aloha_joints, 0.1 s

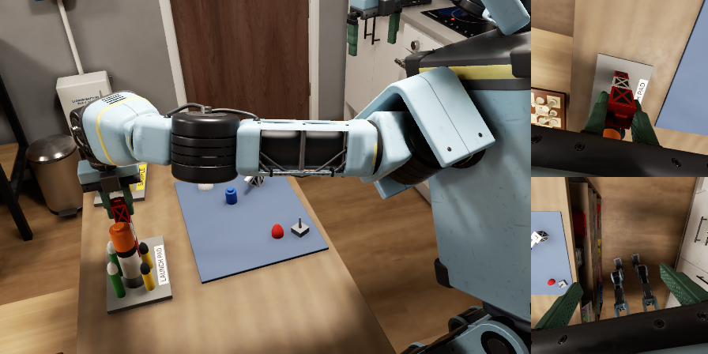R joints 121 8 -67 87 100 -114 83, 432 2 344, 0 0 -100, 0 -100 0, 110. L joints -30 110 32 66 109 -78 -29, 446 659 142, -1 2 -100, -28 -96 -2, 29. Torso joints 458. Base. Camera -395 772 768, 71 -39 -58, -52 -85 -6
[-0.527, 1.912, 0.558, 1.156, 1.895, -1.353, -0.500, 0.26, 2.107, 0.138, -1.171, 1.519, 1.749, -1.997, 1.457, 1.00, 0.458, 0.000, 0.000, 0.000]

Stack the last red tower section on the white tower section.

[-0.531, 1.913, 0.559, 1.154, 1.896, -1.350, -0.501, 0.36, 2.107, 0.138, -1.171, 1.519, 1.749, -1.997, 1.456, 1.00, 0.458, 0.000, 0.000, 0.000]
